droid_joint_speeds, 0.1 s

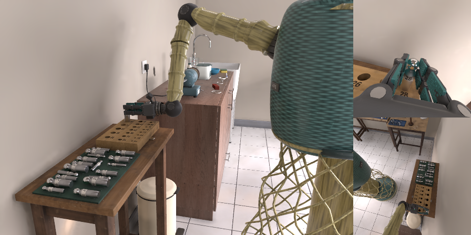R joints 116 44 10 120 -14 87 151, 740 -458 105, 94 -33 -8, -33 -94 0, 27. Torso joints 693. Camera 631 942 510, -9 -95 -31, -100 9 0

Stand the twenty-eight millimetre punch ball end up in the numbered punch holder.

[-0.08, -0.01, 0.03, -0.05, -0.02, 0.02, 0.02, 1.00, -0.002]
